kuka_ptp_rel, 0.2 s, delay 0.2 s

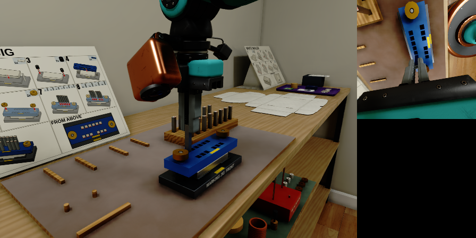R joints 10 -10 109 0 81 -99, 546 -88 118, 0 0 -100, -100 2 0, 9. Camera 288 272 258, 60 -75 -28, -79 -62 -1

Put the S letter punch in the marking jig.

PTP_REL {A1 -0.09, A2 0.06, A3 0.12, A4 0.00, A5 -0.18, A6 0.09}
GRIP(0.0)
